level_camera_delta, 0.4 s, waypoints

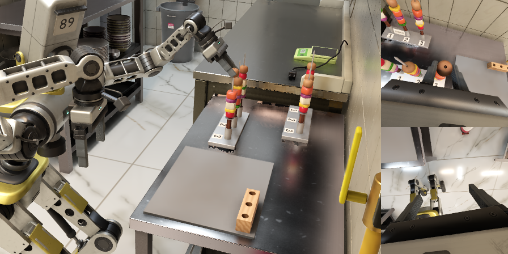R -204 536 902, 0 100 0, -14 0 -99, 110. L 173 533 1454, 68 70 -21, -29 0 -96, 34. Base. Camera 812, 2 46 89, 100 -5 0

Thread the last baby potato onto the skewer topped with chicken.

R501500500 L501559500500500501495 B500500500
